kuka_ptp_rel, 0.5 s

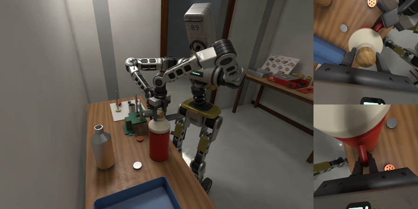R joints 93 43 -123 123 -124 36 -146, 382 -74 142, 25 44 -86, 87 -49 0, 16. L joints 128 3 -131 92 -45 59 147, 429 8 286, 0 -1 -100, -100 6 0, 55. Torso joints 463. Base. Camera 951 494 753, -63 -61 -48, -70 71 1

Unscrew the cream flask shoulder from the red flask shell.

R: PTP_REL {A1 0.01, A2 -0.01, A3 -0.01, A4 -0.04, A5 0.05, A6 -0.03, A7 -0.04}
R: GRIP(0.4)
L: PTP_REL {A1 3.58, A2 1.44, A3 2.68, A4 -1.56, A5 2.59, A6 5.59, A7 -1.54}
L: GRIP(45.1)
